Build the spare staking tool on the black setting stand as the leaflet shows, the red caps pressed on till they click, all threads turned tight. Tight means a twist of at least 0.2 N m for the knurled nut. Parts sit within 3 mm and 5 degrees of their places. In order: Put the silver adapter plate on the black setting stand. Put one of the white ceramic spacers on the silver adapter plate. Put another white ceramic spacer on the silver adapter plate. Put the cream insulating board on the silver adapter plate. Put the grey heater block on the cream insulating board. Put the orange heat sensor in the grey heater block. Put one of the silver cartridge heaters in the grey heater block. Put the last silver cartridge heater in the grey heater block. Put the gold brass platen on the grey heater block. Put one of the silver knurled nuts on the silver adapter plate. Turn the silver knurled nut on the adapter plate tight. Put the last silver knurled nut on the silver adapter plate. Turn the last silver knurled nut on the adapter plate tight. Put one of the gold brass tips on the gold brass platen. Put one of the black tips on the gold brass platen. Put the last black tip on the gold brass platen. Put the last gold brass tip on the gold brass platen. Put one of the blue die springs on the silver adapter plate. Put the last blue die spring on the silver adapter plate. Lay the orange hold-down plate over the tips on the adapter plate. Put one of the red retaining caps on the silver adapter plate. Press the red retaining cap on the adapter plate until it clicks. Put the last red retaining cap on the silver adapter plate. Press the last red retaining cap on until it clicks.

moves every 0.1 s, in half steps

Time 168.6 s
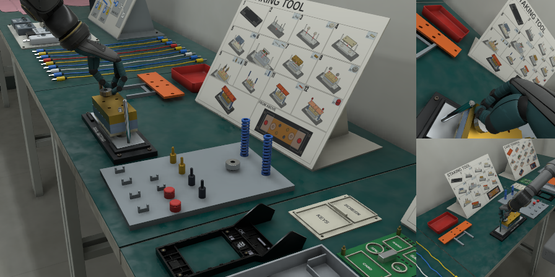C525 R445589496501600501598499520000t520541599i517546603m503553605e434514415

Rt492474505i500517502m500510500
Rt491473504m500508501
Rt489472503
Rt488472502m500501500
R493506494t487472501
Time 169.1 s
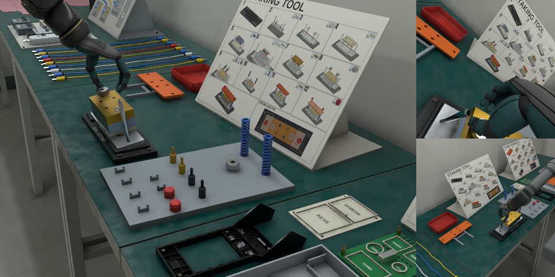C525 R445587496501600501598499519029t518521604i518563605m503563605e434514415

Rt487477499
Rt499501500m500499500
Rt504512500
Rt506514501
hold
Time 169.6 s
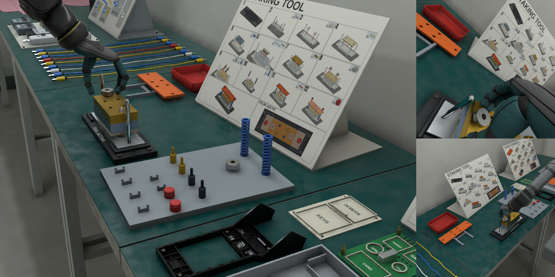C525 R444588495500600501598499520039t510512604i518563605m503563605e434514415

hold
R502500501500474500500t501502500
R502500501500436500500
R501500498500402500500e469496414
R501498498500384500500
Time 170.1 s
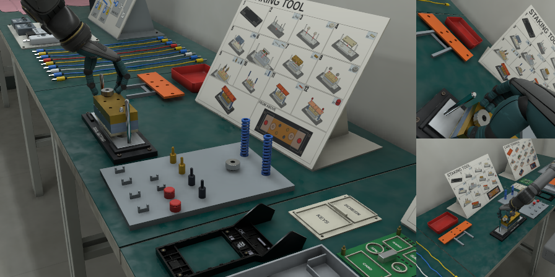C525 R445589495500600500588500547034t512516604i517563605m503563605e432513408

R501496498502404501500
R502496499504440499500
hold
hold
hold
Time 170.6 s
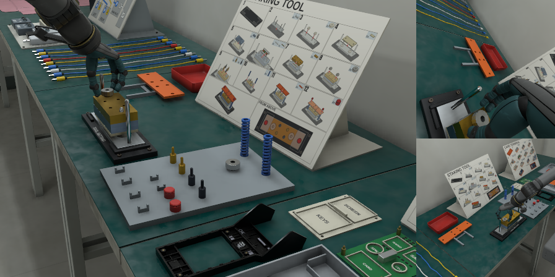C525 R445588495500600501561499580034t513516604i517563605m503563605e427512399

hold
R503502497
R504504493t500502500i500498500m500497500
Rt500508500i500492500m500492500
R502502494t500502500i500498500m500499500
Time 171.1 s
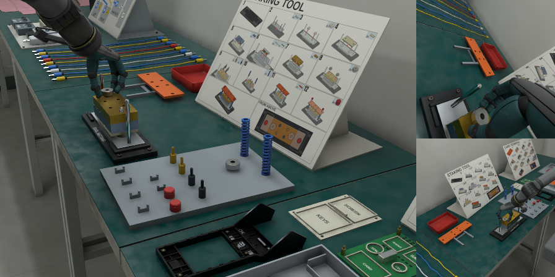C525 R445589494500600502561499580026t513519604i517559605m503558605e427512398

Rt501510498i500494499m500497499
Rt500502500i500498500m500496500
Rt500503500i500496500
Rt500497501i500502501
Rt500504499i500498499m500500499
Rt501514496i500492498m500497498
Rt502518495i500489497m500495498
